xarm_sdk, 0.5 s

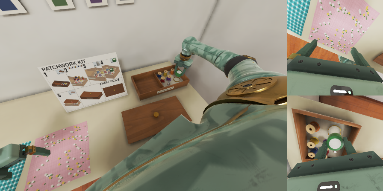R 425 -598 100, -1 0 -100, -98 -19 1, 51. L 372 304 159, 0 0 -100, 0 -100 0, 110. Base. Head -36 54. Camera 122 -43 593, 47 -34 -81, -59 -81 0
right.set_servo_cartesian([424.7, -597.6, 99.6, 179.4, 0.0, -78.9])
right.set_gripper_position(391)
left.set_servo_cartesian([372.3, 303.8, 158.6, -179.8, 0.1, 0.0])
left.set_gripper_position(850)
base.move(0.0, 0.0, 0.0)
head.move(-35.9, 54.5)

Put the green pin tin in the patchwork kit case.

right.set_servo_cartesian([428.0, -609.9, 99.5, 179.5, -0.4, -80.9])
right.set_gripper_position(326)
left.set_servo_cartesian([372.2, 304.0, 158.6, -179.8, 0.1, 0.0])
base.move(0.1, 0.1, 0.0)
